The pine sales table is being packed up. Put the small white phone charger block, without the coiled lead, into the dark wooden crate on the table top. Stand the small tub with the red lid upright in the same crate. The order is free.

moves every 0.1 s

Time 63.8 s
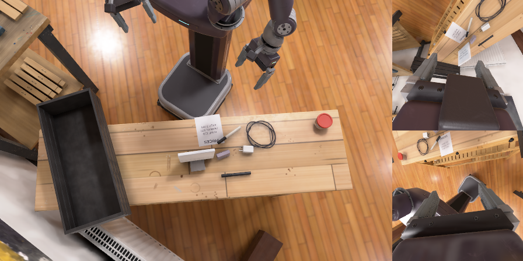C574 R451729402534590473406530484094e442632470 L538744364469591471556493418094e530635411

R499500501 L499499501
R499502501 L500501500
R500506500e500507500 L500506500e500507500
R500512500e500514501 L499513500e499514501
R499518501e500519501 L499518501e500519501
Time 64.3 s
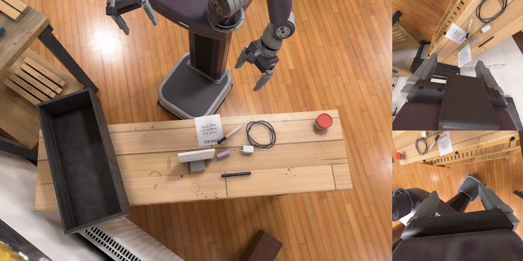C574 R451733402534590473406530484094e442635470 L538748364469591471556493418094e530638411

R499524501e499521497 L499523501e502521498
R500525500e499522496 L499525500e503522497
R500523500e500521498 L500523500e502522498
R499520500e500520500 L500520500e500521500
R499520501e500521500 L499520501e500520500
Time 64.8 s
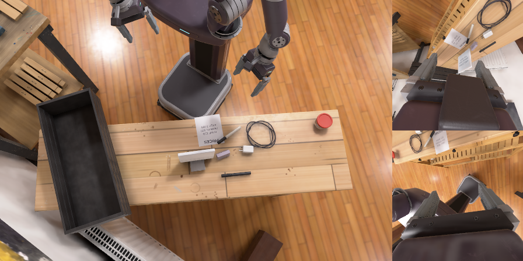C574 R451745402534590473406530484094e442647469 L539760364469591471556493418094e531650410

R499520501e500521501 L499520501e500520500
R499519500e500521501 L500519501e499520501
R499520500e500521500 L500520500e500521501
R499521501e500521500 L499521500e500521500
R500520501e500521500 L499520500e499521501
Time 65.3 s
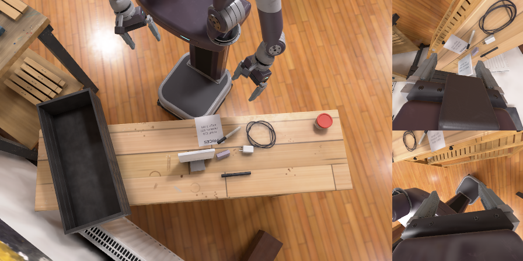C574 R450758402534590473406530484094e442658469 L538773364469591471556493418094e531662410

R500519500e500520501 L500519501e499520501
R499519500e500521500 L500519501e500520501
R499517501e501521503 L499516501e498519503
R500511501e501517505 L499510500e496515505
R500505501e501509503 L499505501e497508503
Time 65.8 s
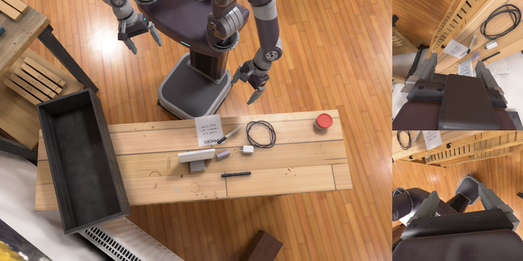C574 R451766402534590473406530484094e442669470 L538781364469591471556493418094e530672411

hold
L500500500
hold
hold
L508502500499503497500
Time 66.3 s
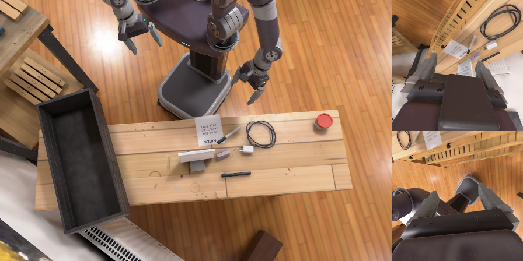C574 R451766402534590473406530484094e442670470 L539782364470591471556492417094e530673411

L518504498497507493500
L525506497497510490500
L530507496497511488500
L533507495496511487500
L535507495496512486500
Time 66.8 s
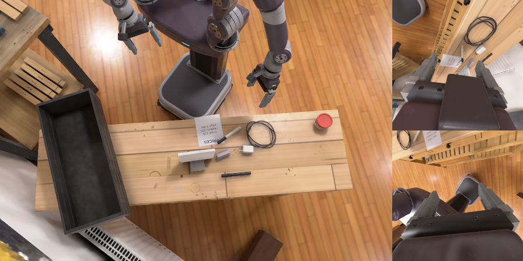C574 R451766402534590473406530484094e442670470 L555785362482594470535477409094e535675408

L535507496497513486500
L534508496498513486500
L534508495498512485500
L535507495498512485500
L534506496498512485500
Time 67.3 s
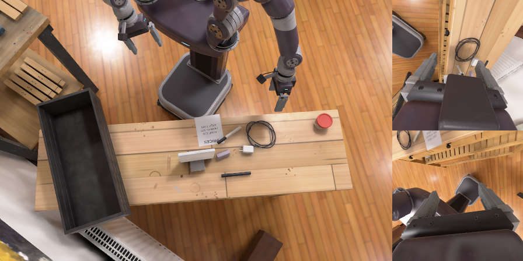C574 R451766402534590473406530484094e442670470 L572790359498595469508469405094e542678404

L534506496498512485500
L535506495499512485500
L535506495499512485500
L534506495500513486500
L534506495500513486500
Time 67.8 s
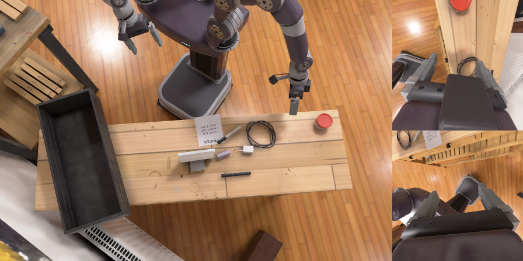C574 R451766402534590473406530484094e442670470 L593794357516592465474470408094e549685401

L534506495500512485500
L534505496501512485500
L533506495501512485500
L533507494501512485500
L531507494502512486500
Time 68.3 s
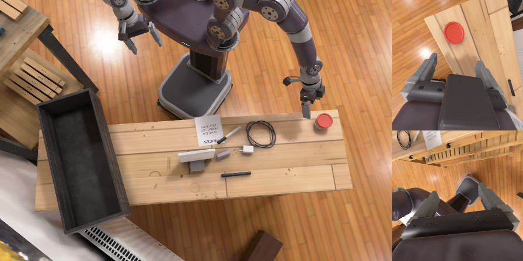C574 R451766402534590473406530484094e442670470 L610798354529588462449481416094e554696401

L529508494502511487500
L525509493502510488500
L520509493502509489500
L514509494501507491500
L509508494501506493500
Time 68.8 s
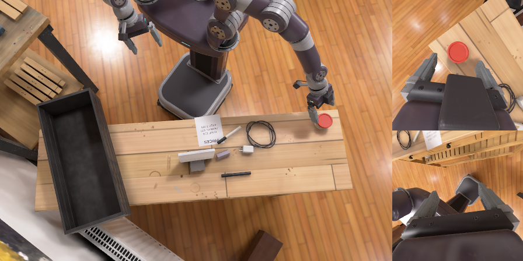C574 R451766402534590473406530484094e442670470 L623804351539583460432497427094e557708400

L505505496501503495500
hold
hold
hold
hold
hold
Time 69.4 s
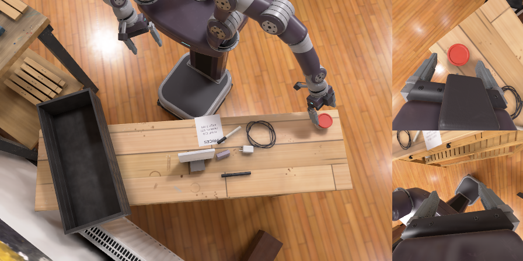C574 R451766402534590473406530484094e442670470 L625806350541581459430500429094e557711399

L499498500
hold
hold
hold
L502509496
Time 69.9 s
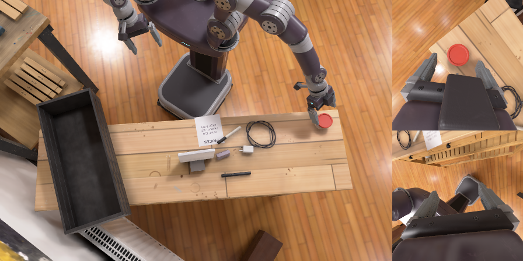C574 R451766402534590473406530484094e442670470 L625806349541581459430500429094e557711399

L506520491499501500500
L508523489
R499500500 L508521490
L507517491
L506513493
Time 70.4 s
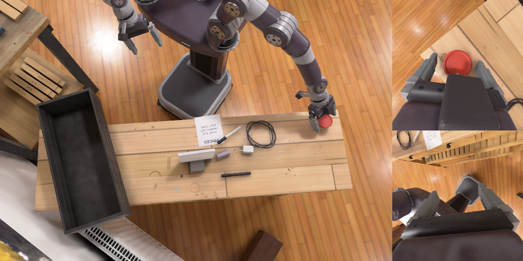C574 R451766402534590473406530484094e442670470 L630818344541581458429500430094e563722395

L505509495
L503507496
L501504498
hold
L499499500
hold
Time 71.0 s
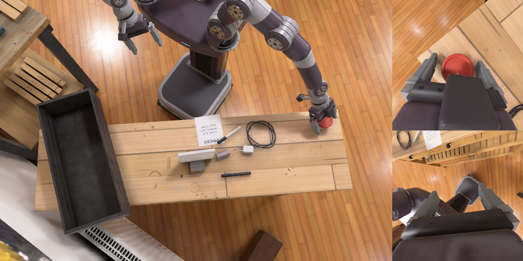C574 R451766402534590473406530484094e442670470 L631821343541581458429500430094e564726394

L499499500500500500460
L499499501500500500460
L499499501500500500460
L500499500500500500490
L499499500500500500490
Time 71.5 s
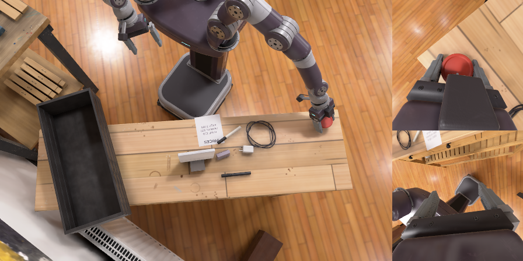C574 R451766402534590473406530484094e442670470 L631821343541581458429500430067e565726394

L499499501500500500490
hold
hold
hold
hold
L497485500500502500500
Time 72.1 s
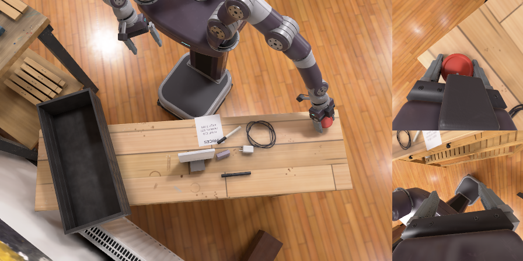C574 R451766402534590473406530484094e442670470 L631820343540581458429499430067e565726394

L493471499501505501500
L483463498502507502500
L473462497502508502500
L463465495502509502500
L456469493502509503500
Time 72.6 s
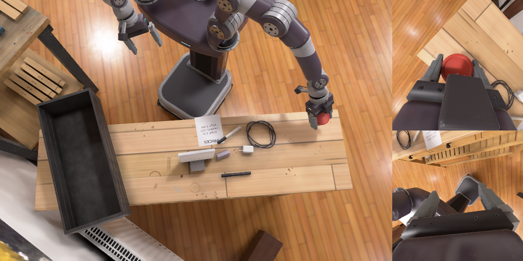C574 R451766402534590473406530484094e442670470 L620803341534583456421500439067e558708396

L452474492502509502500
L449479492503510502500
L447483492503510503500
Re500501500 L447486492502510503500e479477502
Re500502500 L446487492502510502500e480478501
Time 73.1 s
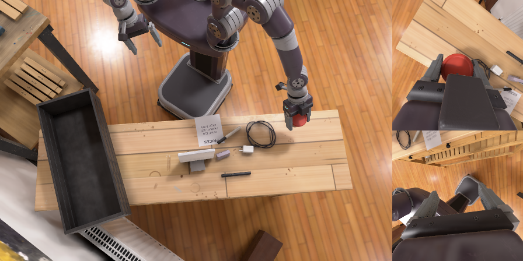C574 R451767402534590473406530484094e442670470 L590791335522586454411499455067e544694398

L446488492502510501500e480482503
L445490492502510501500
L445490492502509502500
L445490492501509502500
L446490492501510501500
